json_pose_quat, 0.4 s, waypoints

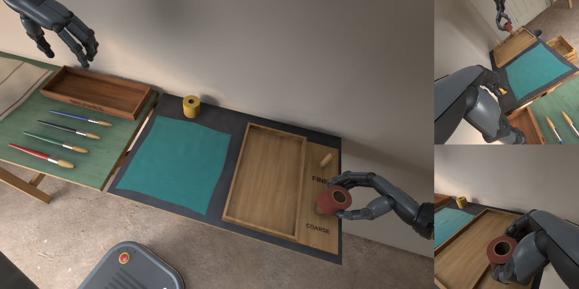R 547 -415 958, -32 59 -74, 88 47 -1, 47, tips 17 14 124, 26 78 125, 6 77 125, -15 70 121. L 458 263 1087, 1 -1 -100, -36 93 -1, 75, tips 17 -1 124, 28 -93 125, 6 -93 125, -17 -93 121. Base. Camera 250 -253 1438, 47 25 -85, 53 -85 5
{"right": {"position": [0.547, -0.415, 0.958], "rotation": [0.313, -0.480, -0.799, -0.183], "gripper": 0.047, "thumb": [0.017, 0.014, 0.124], "index": [0.026, 0.078, 0.125], "middle": [0.006, 0.077, 0.125], "ring": [-0.015, 0.070, 0.121]}, "left": {"position": [0.458, 0.263, 1.087], "rotation": [0.003, -0.181, 0.984, -0.004], "gripper": 0.075, "thumb": [0.017, -0.001, 0.124], "index": [0.028, -0.093, 0.125], "middle": [0.006, -0.093, 0.125], "ring": [-0.017, -0.093, 0.121]}, "base": [0.000, 0.000, 0.000]}

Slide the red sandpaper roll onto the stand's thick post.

{"right": {"position": [0.548, -0.414, 0.910], "rotation": [0.310, -0.480, -0.800, -0.183], "gripper": 0.032, "thumb": [0.019, 0.032, 0.122], "index": [0.025, 0.067, 0.123], "middle": [0.006, 0.070, 0.123]}, "left": {"middle": [0.006, -0.092, 0.125]}}
